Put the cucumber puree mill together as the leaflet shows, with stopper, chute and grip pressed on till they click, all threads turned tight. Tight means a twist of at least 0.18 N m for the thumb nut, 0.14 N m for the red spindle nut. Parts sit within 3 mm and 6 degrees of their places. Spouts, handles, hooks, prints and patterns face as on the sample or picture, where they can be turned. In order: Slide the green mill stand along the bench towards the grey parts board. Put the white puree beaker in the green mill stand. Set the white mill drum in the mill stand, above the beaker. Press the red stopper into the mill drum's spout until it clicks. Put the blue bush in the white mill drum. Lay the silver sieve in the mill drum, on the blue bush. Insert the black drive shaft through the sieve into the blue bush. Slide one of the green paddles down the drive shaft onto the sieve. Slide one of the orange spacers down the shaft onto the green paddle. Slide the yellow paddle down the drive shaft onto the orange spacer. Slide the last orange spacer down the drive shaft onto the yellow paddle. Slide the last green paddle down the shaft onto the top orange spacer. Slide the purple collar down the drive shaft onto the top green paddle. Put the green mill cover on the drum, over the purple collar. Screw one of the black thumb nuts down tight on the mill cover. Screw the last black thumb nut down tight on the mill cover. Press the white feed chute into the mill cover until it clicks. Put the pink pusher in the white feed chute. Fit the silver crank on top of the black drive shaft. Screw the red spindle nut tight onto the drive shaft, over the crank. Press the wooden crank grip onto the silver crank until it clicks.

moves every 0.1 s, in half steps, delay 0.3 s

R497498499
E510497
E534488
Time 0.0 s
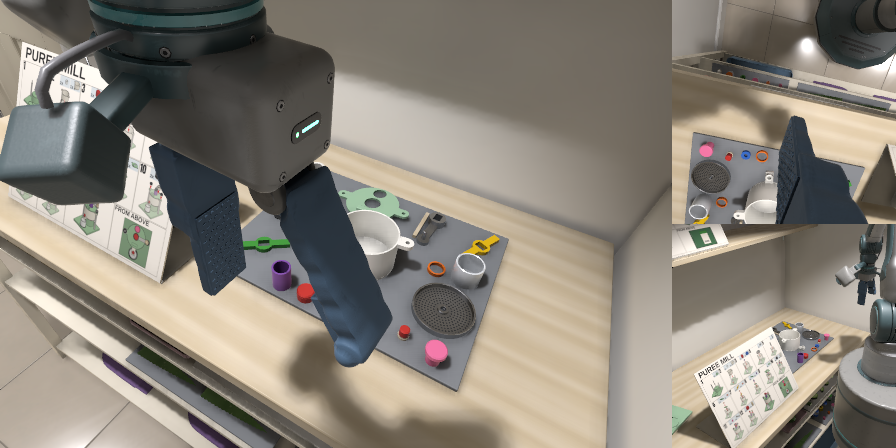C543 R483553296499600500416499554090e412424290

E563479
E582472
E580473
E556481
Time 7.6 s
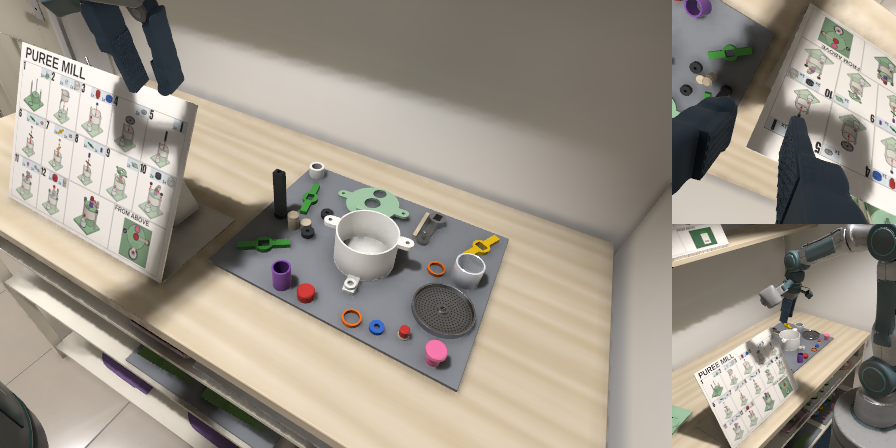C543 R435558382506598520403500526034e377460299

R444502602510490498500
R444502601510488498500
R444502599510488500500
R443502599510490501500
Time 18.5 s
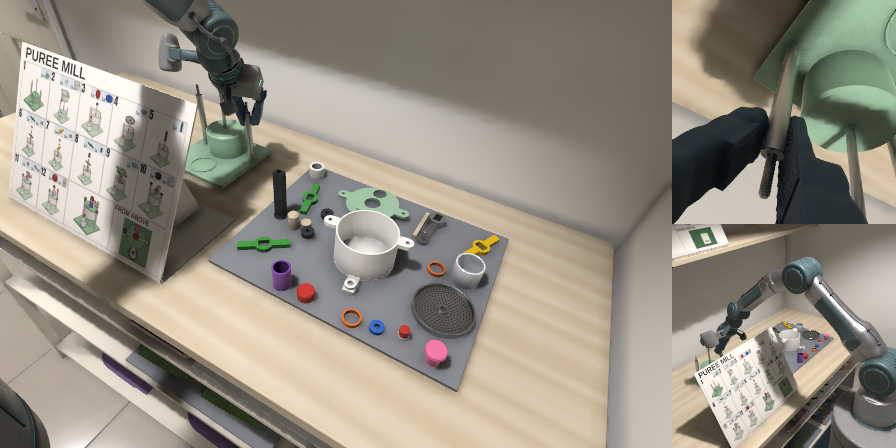C543 R453611455508588546402500518013e408498357

R523496451
R524496448498502500500
R527494451498504498500
R527492453500504498500
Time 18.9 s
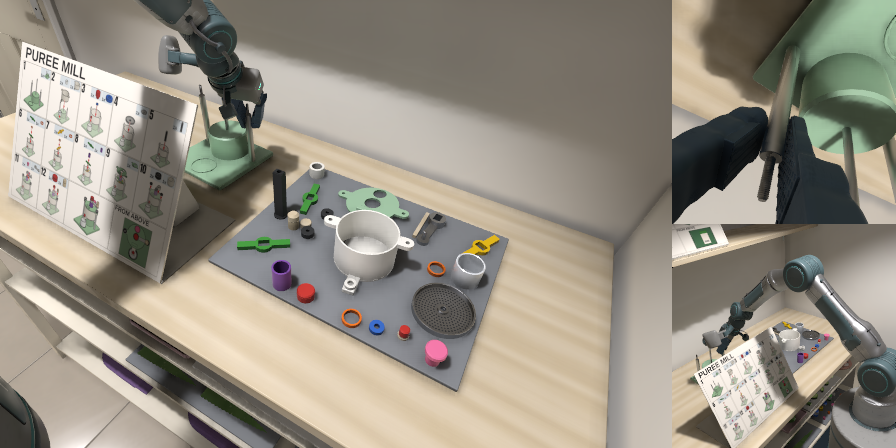C543 R454611450509588547402500520014e409495354

R525492457498504498500
R521490466
R517490475
hold
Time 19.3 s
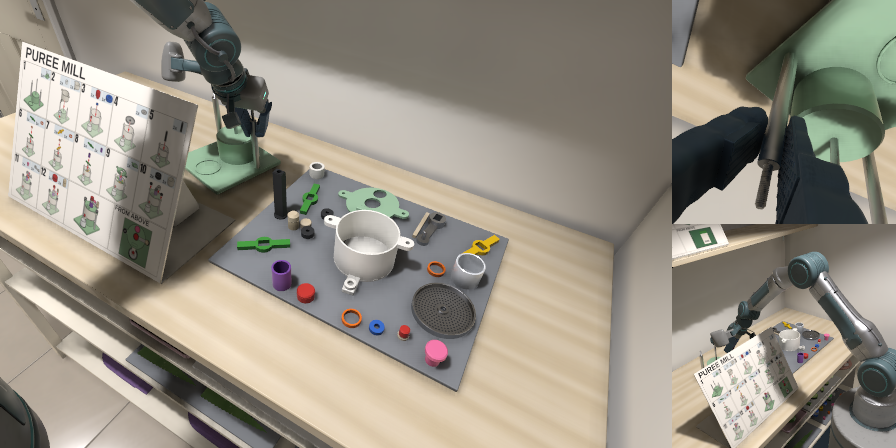C543 R458611443510588546402499522013e411493351

hold
hold
R515490494502496500500
R524488496502492500500
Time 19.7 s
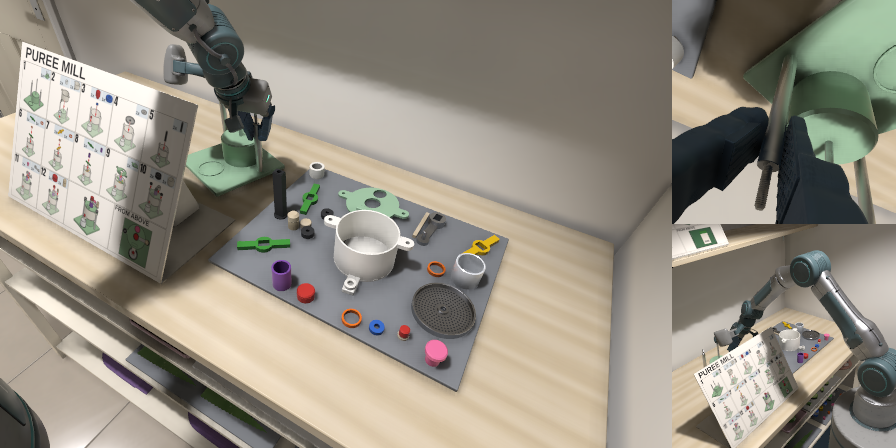C543 R459611441511589545403500523013e411493350

R533488499502488500500
R539488502502488498500
R539486503502488498500
R535486503502490498519
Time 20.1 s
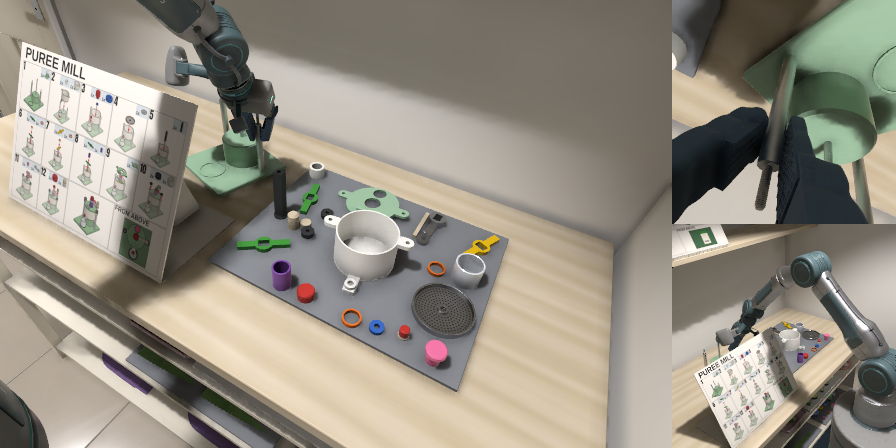C543 R461612441507589546401500517013e413494350

R524486501
hold
hold
hold
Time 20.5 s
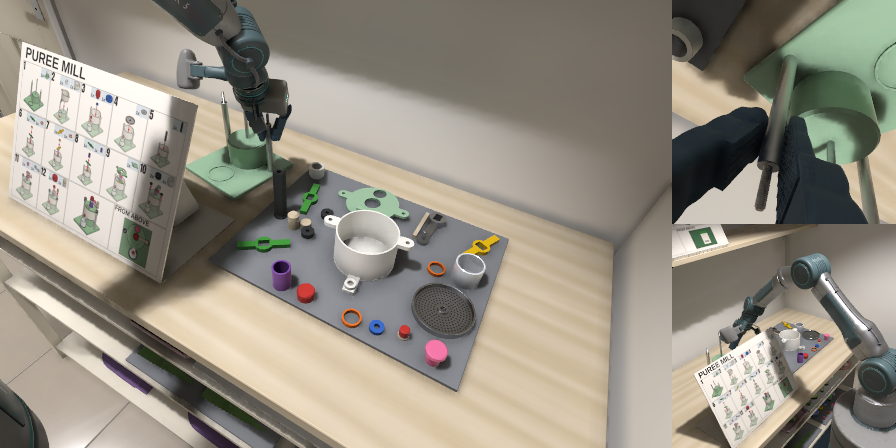C543 R466611441504589546400500509023e417497350

hold
R502488498
R492486497
R483480489500506500500
R478478480496510500500
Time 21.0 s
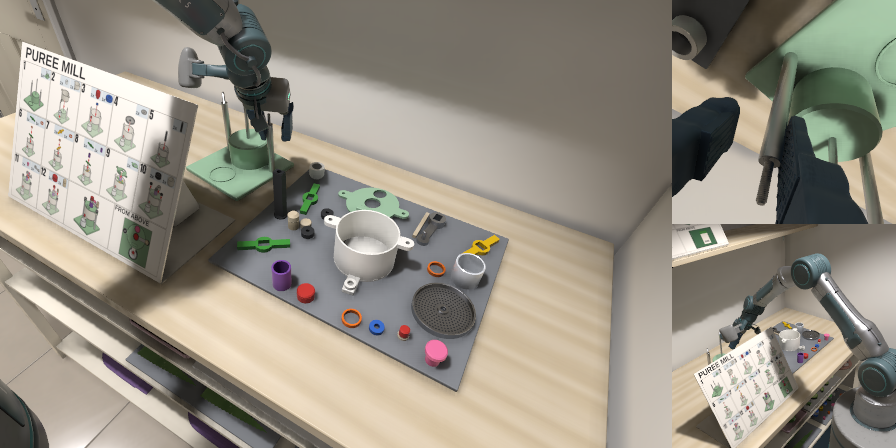C543 R466611442504589546400500509032e416496350

R484468467490518501500
R498460454486524502528
R527464445481518505500
R557474439477508507500
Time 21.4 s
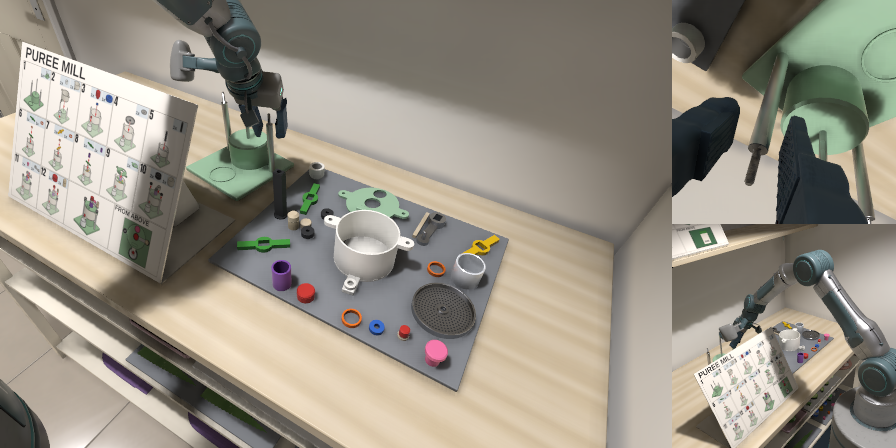C543 R463606438508590543402500517032e412491347

R578482433475502506500
R584484426477500506500
R580484419477498506500
R575488414478498504500
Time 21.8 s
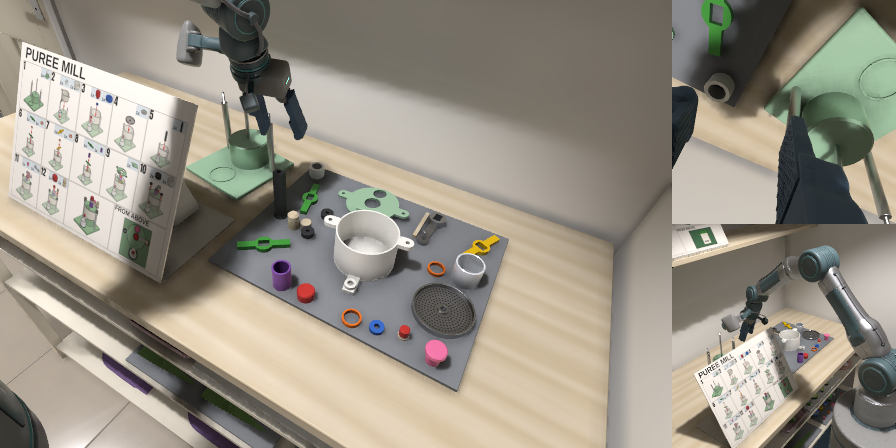C543 R473600426507596528403500525060e415490343

R568494412480498503500
R563498408483498504500
R558502403484498504500
R552504401486498501500
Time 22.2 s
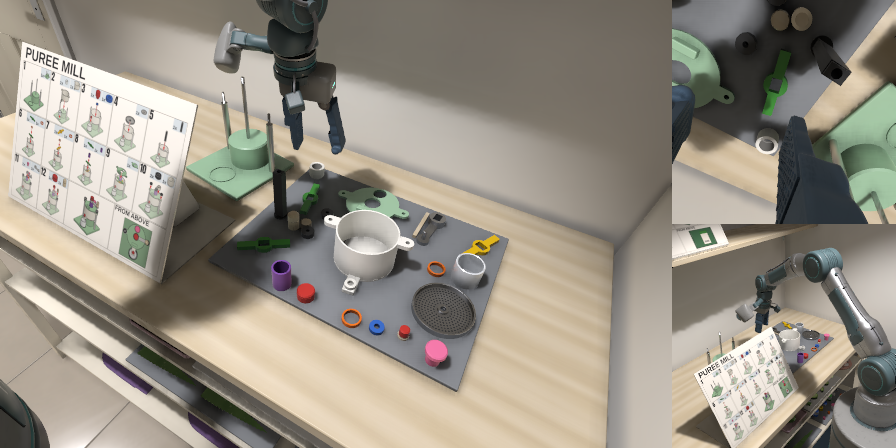C543 R490598408503599513403500524060e424493340

R545506407488498501500
R540506416490498500500
R527504438492498500500
R516502462
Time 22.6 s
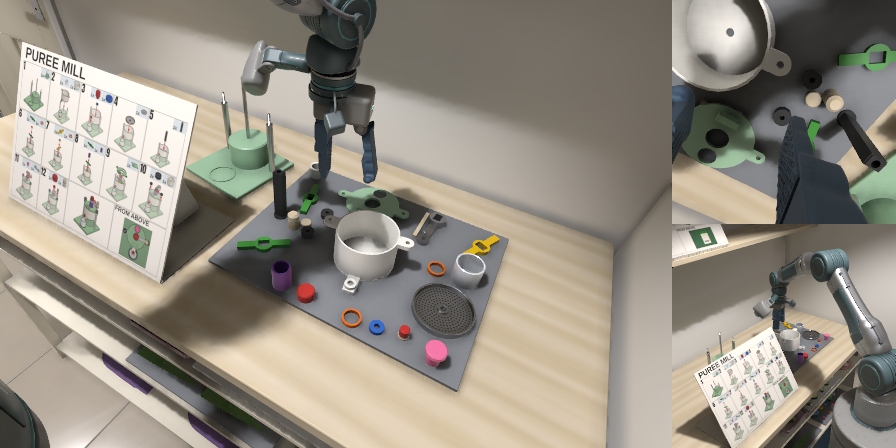C543 R502600388500600504403500523060e431495333

R504498483
R499498494
hold
hold
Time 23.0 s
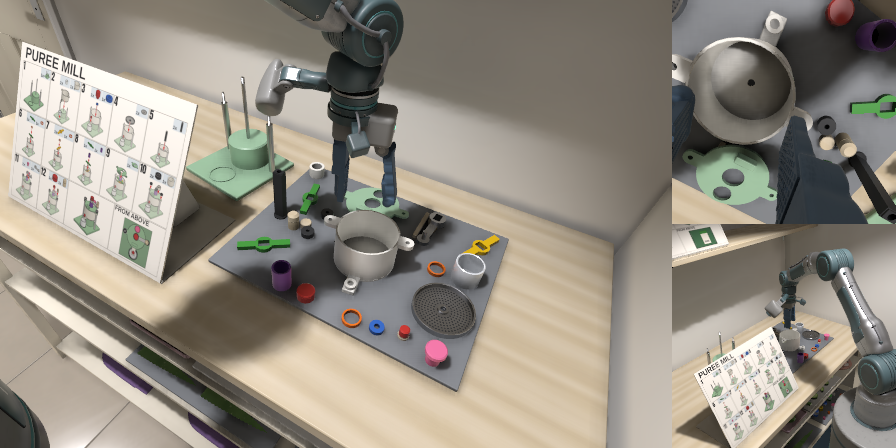C543 R506601378500600501402500522060e434495330

hold
hold
R494498501
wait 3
B501497500
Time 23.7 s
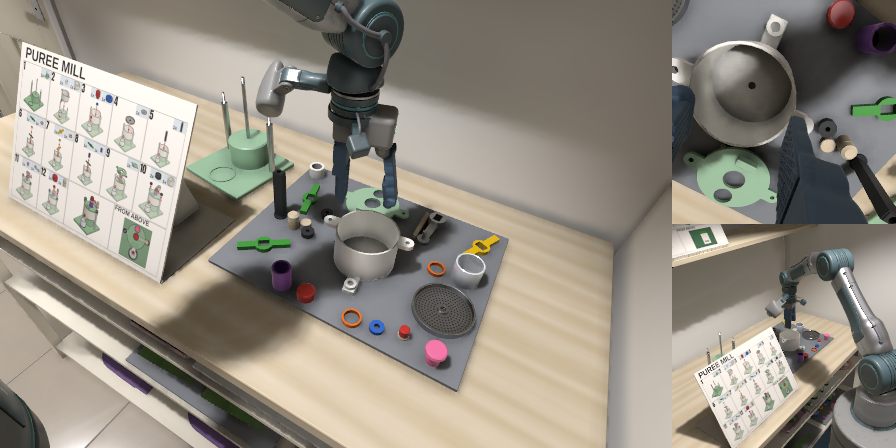C543 R506601378500600500402500522060e433495330

B505487500
B511474500
B517462500
B521453500
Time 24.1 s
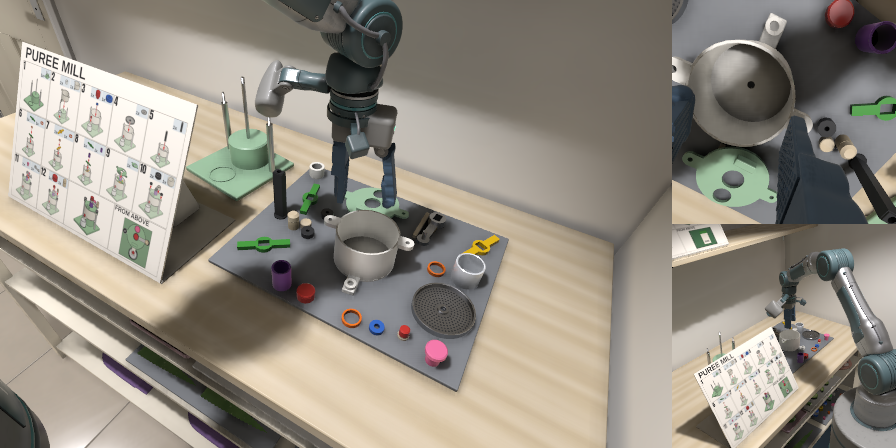C543 R507601378501600500402501522060e436495330

B523446500
B524443500
B523445500
B521450500
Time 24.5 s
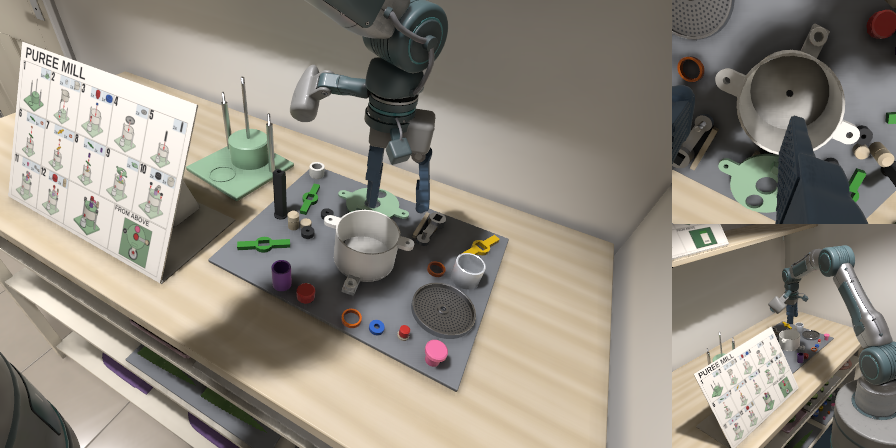C543 R525601376501600500402500522060e456495327

B518458500
B514469500
B508482500
hold
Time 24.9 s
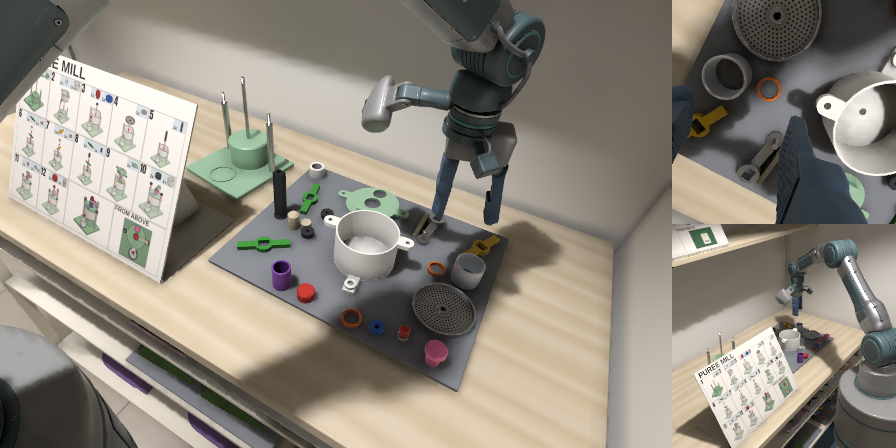C543 R550601371500600500402500522060e479495323

hold
hold
hold
hold
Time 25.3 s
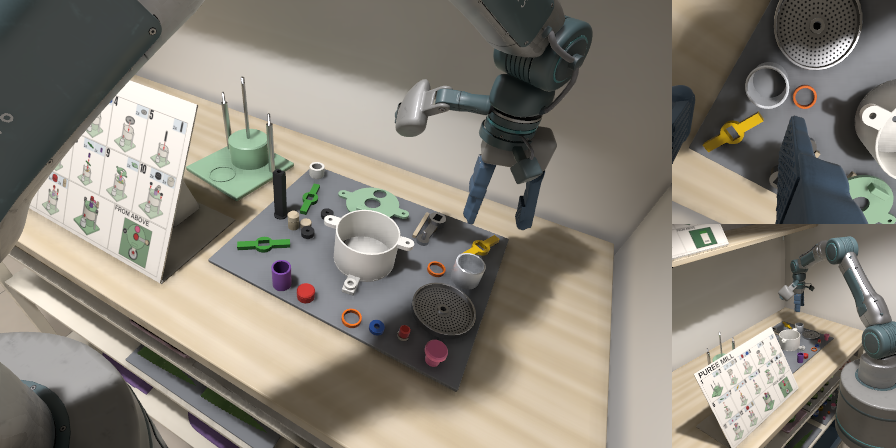C543 R556601370500600500402500522060e483495322

hold
hold
R495490497
R495488495
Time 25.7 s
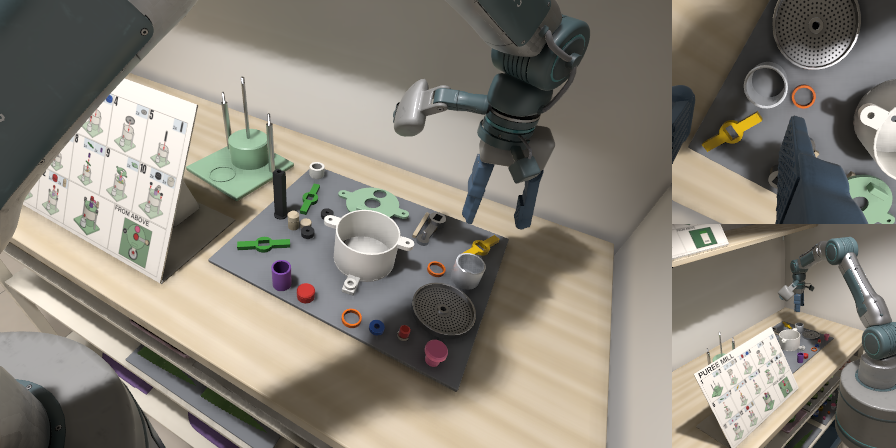C543 R556601370500600500402500522060e484495322

R492508493
R490536492
R492564493
R495574497
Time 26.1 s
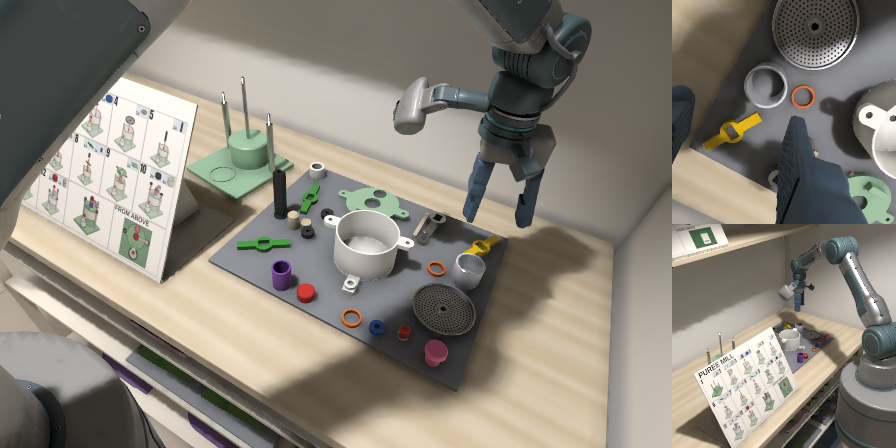C543 R556600370501600500402500522060e483494321

R498562498
R496538499500500500500
R496516499
hold
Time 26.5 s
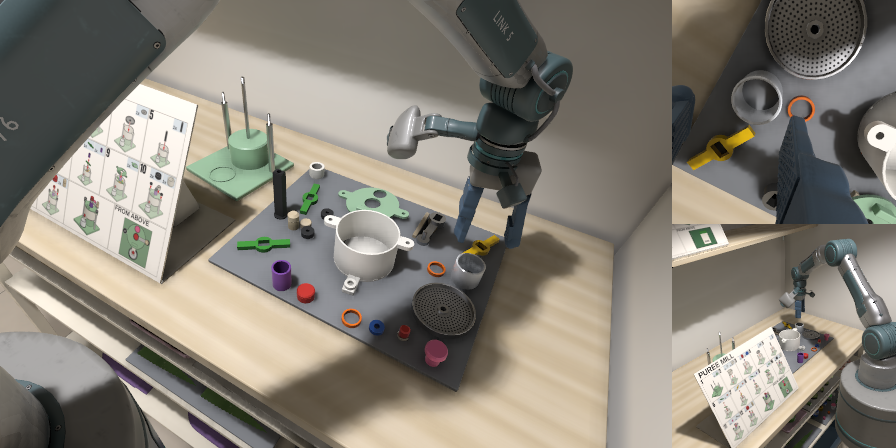C543 R555614369500600500402500522060e487500324

hold
hold
R498506498
R498520498
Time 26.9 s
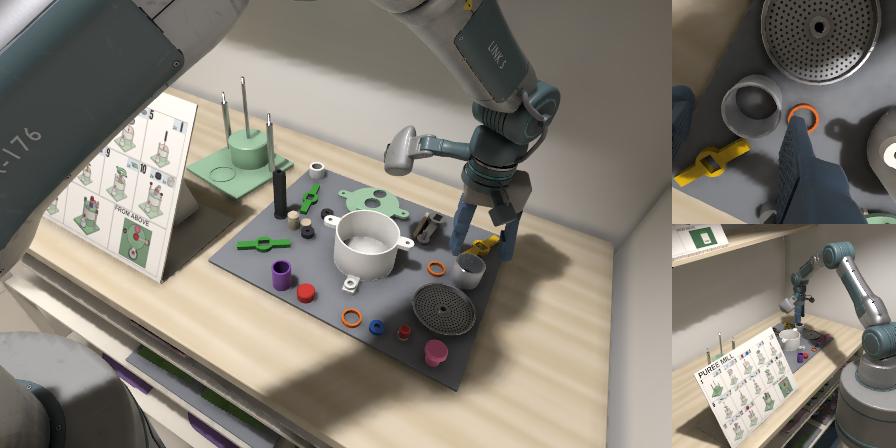C543 R555618369500600500402500522060e487501324

R498534500
R500540500
R498540500
R498532498
R498524498
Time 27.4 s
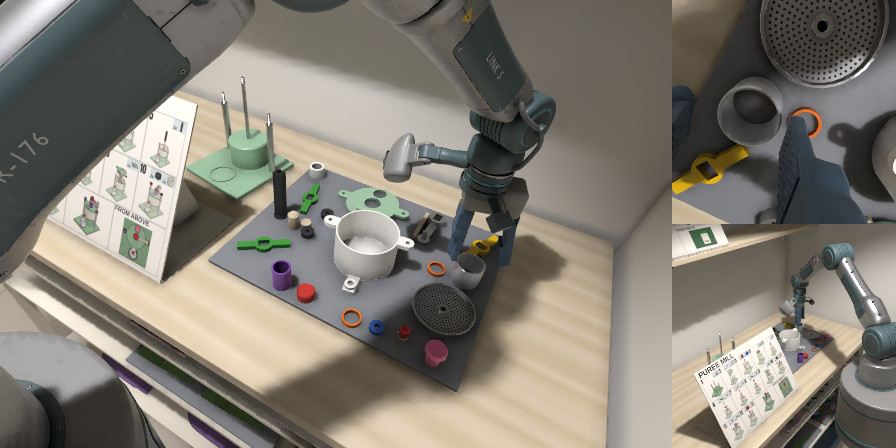C543 R555623369500600500402500522060e490504325

R502516498
R500508498
hold
hold
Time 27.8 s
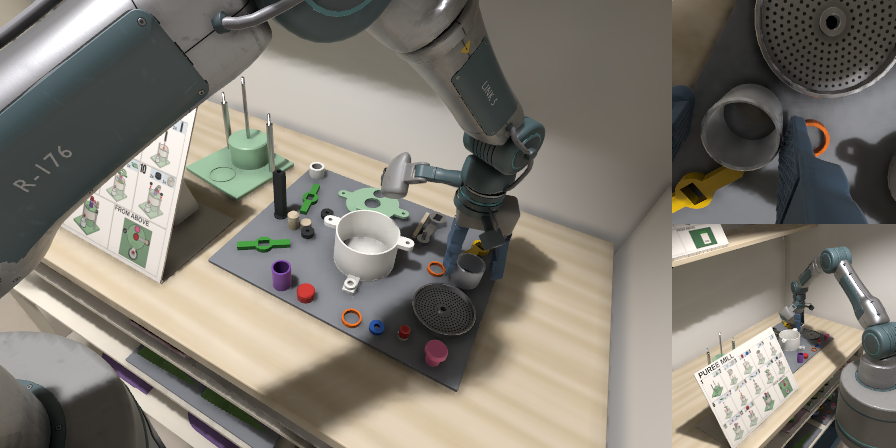C543 R555630369500600500402500522060e491508326

R498496500500500500486
hold
hold
hold
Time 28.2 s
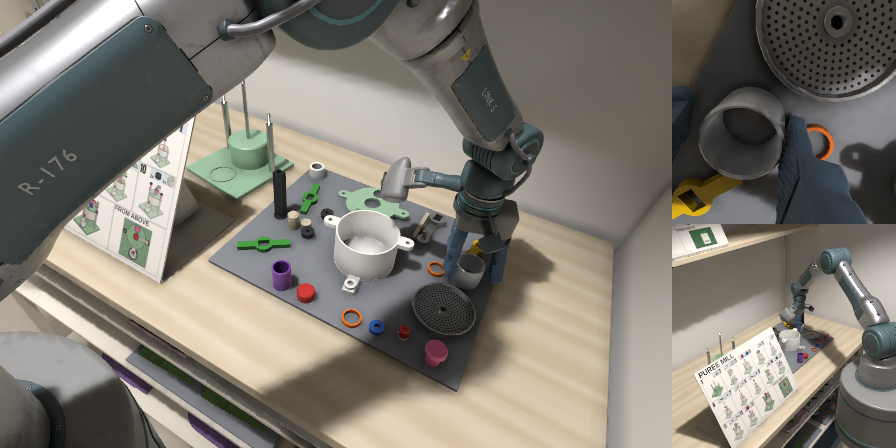C543 R556631369500600500402500522060e492508327

hold
hold
R498484498
R498470498
R496452499
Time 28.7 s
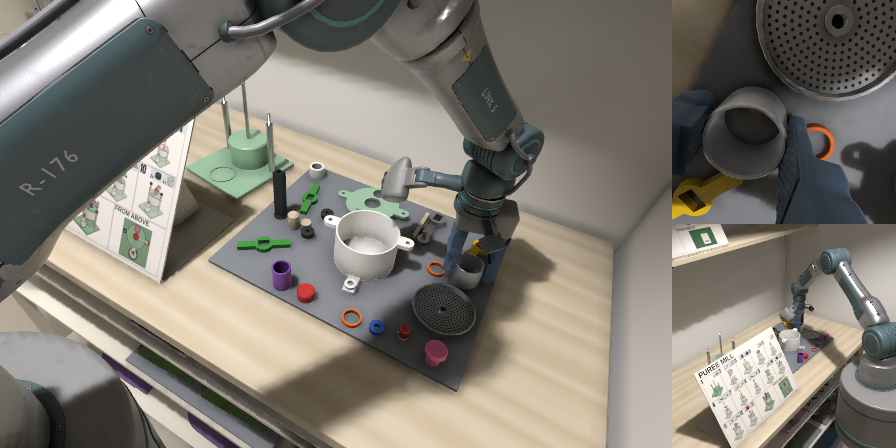C543 R556631369500600500402500522048e492508327

R492436502
R479416509
R463406518
R439416532
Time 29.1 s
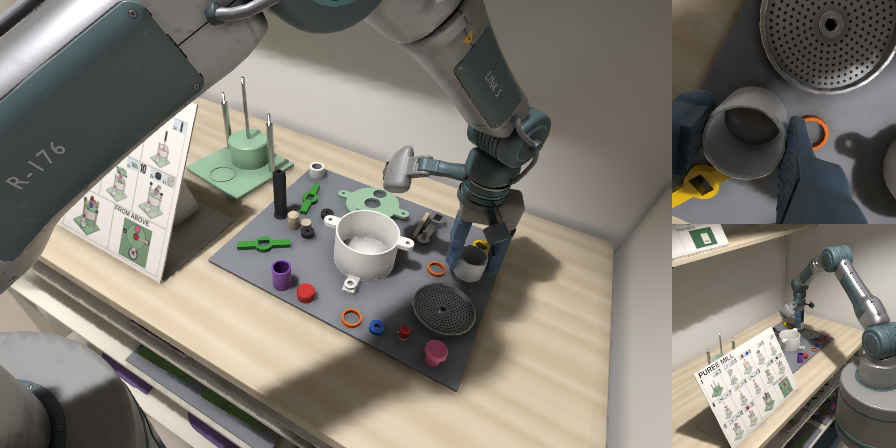C543 R555622369500600500402500522048e489503325

R419436542500498500500
R406462549
R401478554500498500500
R399486556
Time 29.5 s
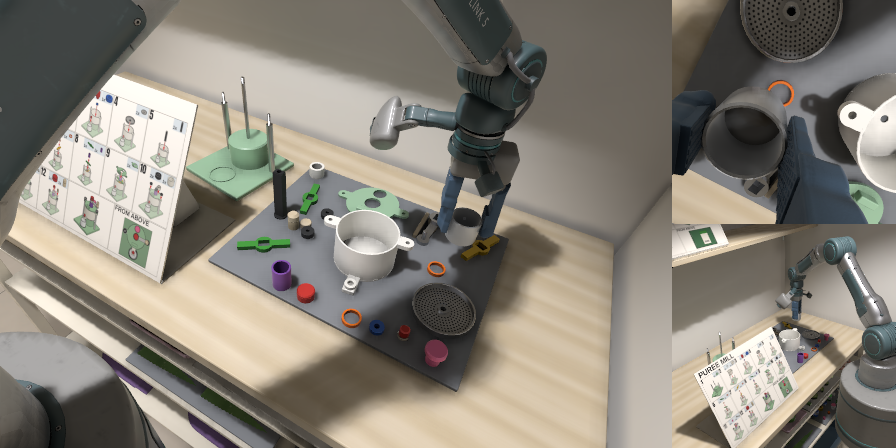C543 R544606375500600500402500521048e478492325

R399488555500498502500
R398488553500498502500
R398488553500498502500
R397488555500496502500
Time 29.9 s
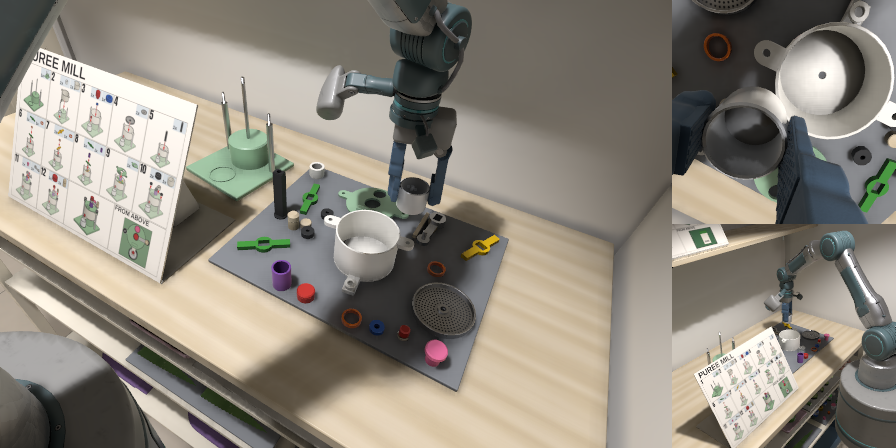C543 R523603387501600500402501520048e467486329

R398488554
R398488553
R398488555500498500500
R398486555
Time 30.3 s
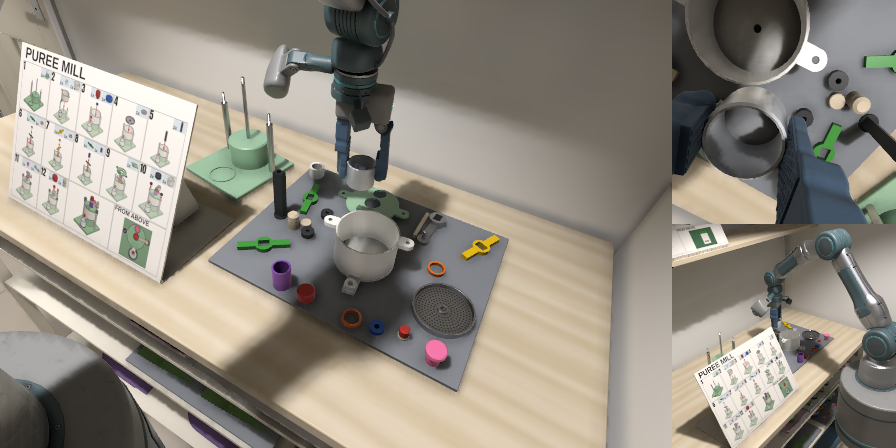C543 R502601398500600500402500518048e456483333

R400488554502498502500
R401488553502498502500
R401488553
R399488553500498502500
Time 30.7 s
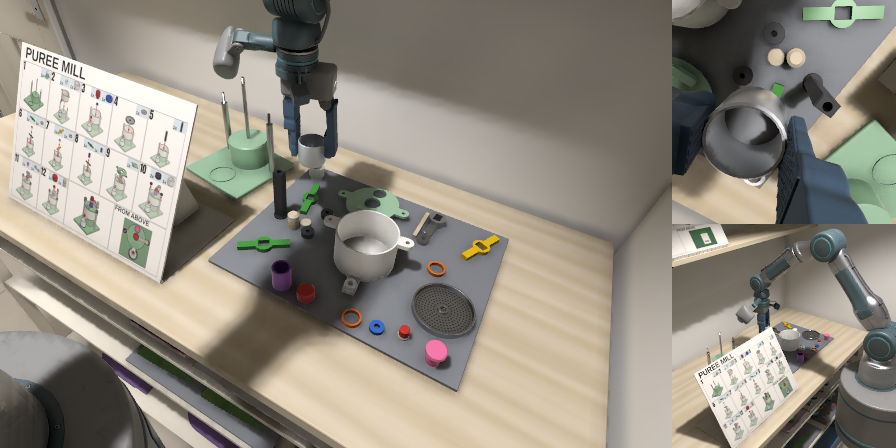C543 R480599410501600500401501517048e446482337

R399490553500496502500
R401494552
R403504551
R412528547502498502500
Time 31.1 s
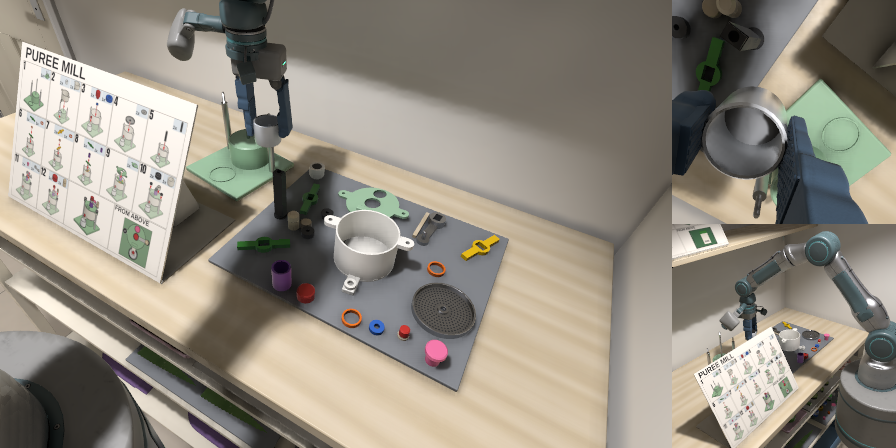C543 R459597422501600499401501515048e436483343

R425550541
R445572528
R466586517
R485584506
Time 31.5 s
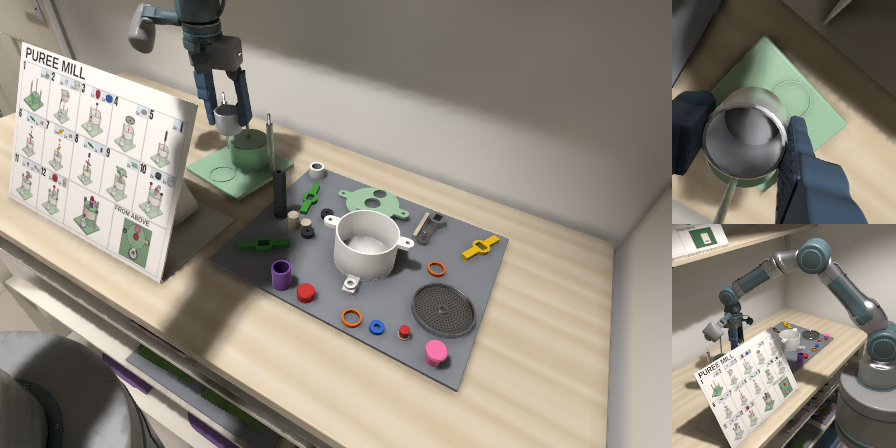C543 R440603433500600500401500514048e428489351

R496572501
R500550498502498500500
R500532498
R499514496
